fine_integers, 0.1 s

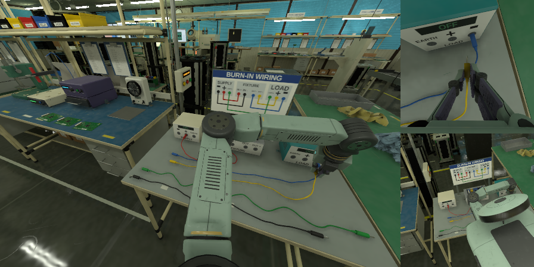R 666 -409 77, 30 -23 -93, -44 -89 8, 12. Base. Camera 243 13 518, 80 12 -58, 15 -99 0
66626,-40877,7676,28599,-6433,5244,1192,0,0,0

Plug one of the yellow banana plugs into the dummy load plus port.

68619,-40300,6348,28936,-3903,5313,5,-6,3,0
